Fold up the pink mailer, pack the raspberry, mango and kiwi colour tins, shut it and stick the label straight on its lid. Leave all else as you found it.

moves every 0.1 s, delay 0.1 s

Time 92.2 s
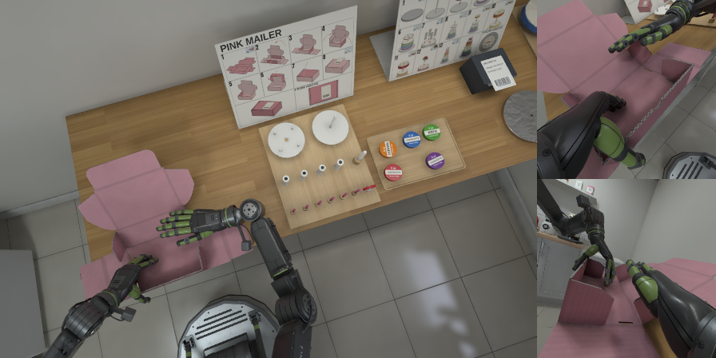C577 R440759255444574463419441502029t555604574i527643596m505653602r482645597l460623585e517730210 L408758227531594487496488401096t516509622i521394624m504393625r488393622l472396602e347724149

R515512473503486500500
R514519473501487500500e507502495
R509521482504491500500
R504521494508496501500
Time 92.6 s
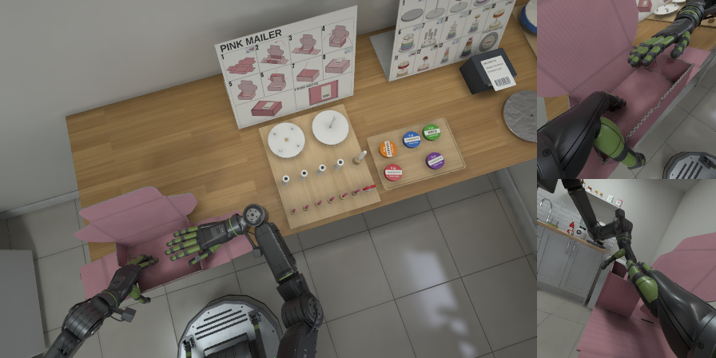C577 R446763244449577461423439481029t555604574i527643596m505653602r482645597l462625582e521731207 L408758227531594487496487401096t516509622i521394624m504393625r487392622l472396602e347724149

R499516501506499501500l497498503
R498510503t502500500l497497503 Lr494503501
Rl497496504
Rt499499502l496496504 Lr494503501
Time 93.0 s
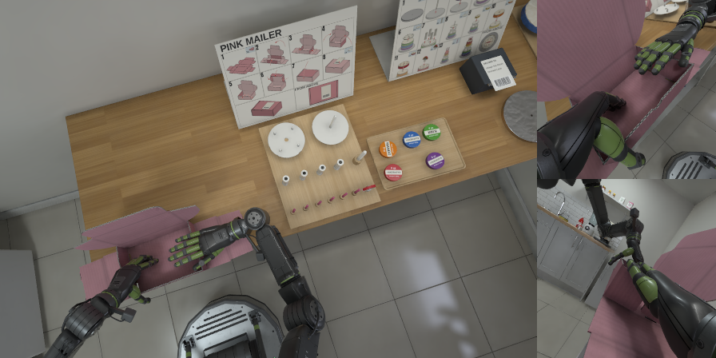C577 R446765245447578467425439475029t556605573i527643596m505653602r482645597l462625583e521732206 L408758227531594487496487401096t516509622i521394624m504393625r487392621l472396602e347724149

Rt499499502l496497504 Lt499499500r494504501
Rt499499503l497497504
R499509501t499499503l497495505
R500510500496501497500t500499502l497497504
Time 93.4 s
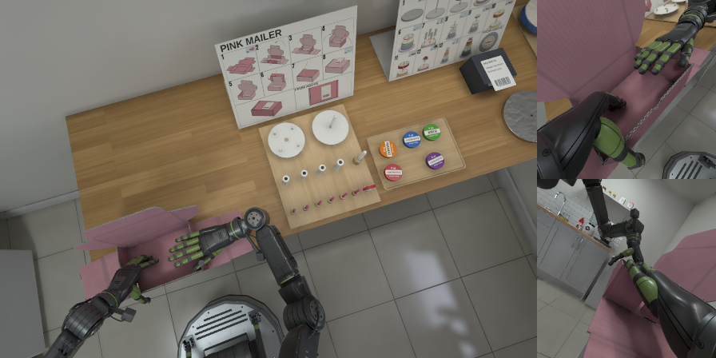C577 R446765245447578467425439475029t555604574i527643596m505653602r482645597l461624584e521732206 L408758227531594487496487401096t515508622i521394624m504393625r487392621l472396602e347725149

R501510497l497497503 Lr495505502
R500509496t501498502l497497503
hold
hold
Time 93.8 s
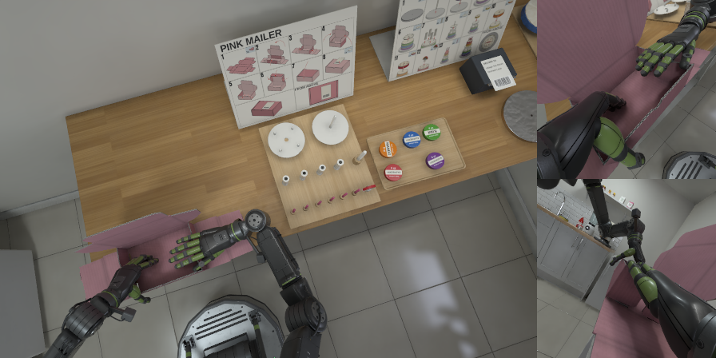C577 R447765243447578467425439475028t552605574i527643596m505653602r482645597l459622586e523732205 L408758227531594487496487401096t515508622i521394624m504393625r487392621l472396602e347725149

Rt503498502 Lr495505502
hold
Rt504498502l499498502 Lr495506502
Rt505497502
hold
